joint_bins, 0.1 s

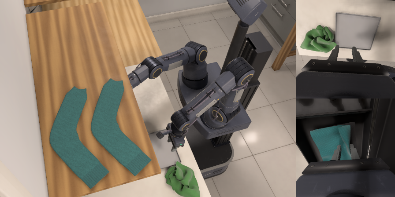R joints -25 82 -18 21 -4 78 -68, 686 29 40, 14 1 -99, 99 -1 14, 28. L joints -67 17 -82 115 -1 53 -14, 377 286 137, 8 0 -100, 0 -100 0, 42. Torso joints 462. Base. Camera 724 866 1466, -20 -54 -82, -95 30 3

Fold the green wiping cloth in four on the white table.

127 123 129 138 129 118 126 65 128 128 128 128 128 128 128 97 128 128 128 128
